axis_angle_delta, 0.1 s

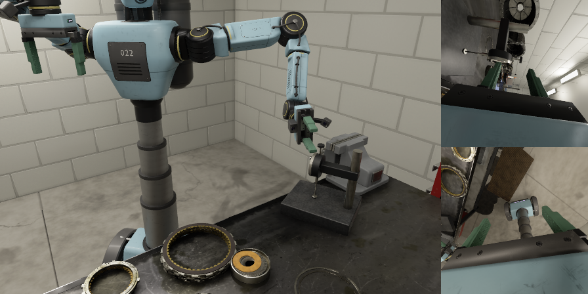R 469 13 394, 0 0 -100, 0 -100 0, 110. L 278 624 180, 97 24 -7, 9 -7 99, 55. Camera 1130 557 536, -89 -21 -42, -22 98 -2

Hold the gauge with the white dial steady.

right position: 0.0 0.0 0.0
left position: -1.3 2.3 -1.7; rotation: -0.39 -0.65 0.66 6.1
